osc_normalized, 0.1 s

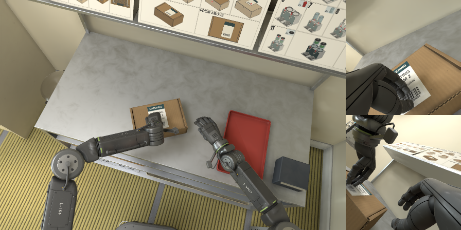R 630 -163 859, 54 45 -71, 54 46 71, 24, tips 12 21 105, 18 58 106, 3 58 105, -11 58 102, -23 60 92. L 633 1 813, 5 -13 -99, -93 -36 0, 12, tips 13 -28 104, 18 -51 105, 3 -53 106, -10 -51 102, -23 -54 92. Base. Camera 256 -84 1829, 39 3 -92, 13 -99 2

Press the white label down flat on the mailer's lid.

[0.003, -0.012, 0.028, 0.000, 0.000, 0.000, -0.31, 0.000, -0.035, 0.000, 0.000, 0.034, 0.000, 0.001, 0.028, 0.000, 0.000, 0.025, 0.000, 0.000, 0.034, -0.002, -0.061, 0.114, 0.071, -0.001, -0.030, -0.078, -0.09, 0.000, 0.038, 0.000, 0.000, -0.032, 0.002, -0.003, -0.016, -0.004, 0.000, -0.029, 0.000, -0.001, -0.033, 0.000, 0.000, 0.000, 0.000]
